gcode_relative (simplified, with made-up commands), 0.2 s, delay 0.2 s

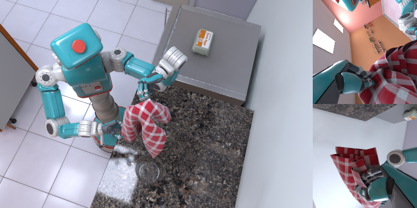R 383 98 1241, 73 44 53, -41 89 -19, 6, tips 10 21 82, 14 37 83, 3 37 83, -8 38 81, -18 39 72. L 335 188 1410, 85 -38 -37, 26 90 -34, 0, tips 10 -23 83, 14 -33 83, 2 -32 84, -8 -30 79, -17 -30 72. Camera 614 129 2122, -34 12 -93, 27 96 3

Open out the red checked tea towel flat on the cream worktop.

T1 G91 G1 X0.0 Y0.0 Z0.0 A0.0 B0.0 C0.0 S0.0
T1 M100 (thumb) 0.0 2.8 0.1
T1 M100 (index) 0.0 -1.8 -0.5
T1 M100 (middle) 0.0 -2.4 0.8
T1 M100 (ring) 0.0 -3.0 0.1
T1 M100 (little) 0.3 -3.0 0.1
